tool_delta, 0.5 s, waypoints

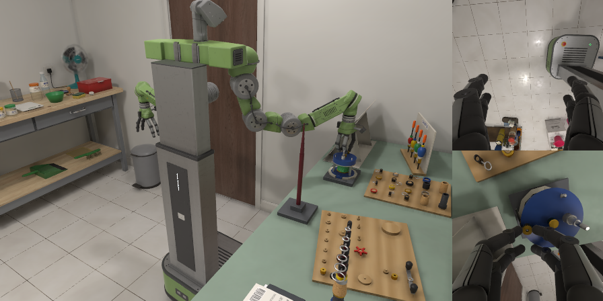R 569 692 1510, 0 100 0, -73 0 -68, 15, tips 18 -15 147, 18 15 147, -18 13 146, -18 -12 146. L -478 696 1834, 0 100 0, 77 0 -63, 126, tips 18 74 147, 18 -74 147, -18 -74 147, -18 74 147. Base. Camera 820, -1 41 91, 100 3 0

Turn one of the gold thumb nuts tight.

R505488499500501586485t500510496i500486494m500489496r500511495 L499500500500500500500 B501500500
